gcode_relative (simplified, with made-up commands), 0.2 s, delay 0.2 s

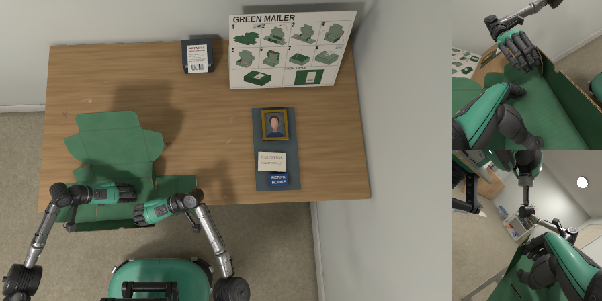R 486 -73 843, -1 55 -84, -42 76 50, 31, tips 15 24 124, 21 71 126, 4 70 126, -13 70 122, -28 73 109. L 540 41 816, -6 -4 -100, -12 99 -3, 96, tips 16 8 122, 21 -104 125, 4 -106 125, -13 -107 122, -28 -104 102. Base. Camera 526 -355 1928, 18 0 -98, 0 -100 0

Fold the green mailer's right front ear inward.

T1 G91 G1 X5.3 Y-27.2 Z1.6 A3.7 B2.0 C-12.4 S31.7
T1 M100 (index) 0.7 -1.1 -0.9
T2 M100 (thumb) -1.6 0.3 -0.9
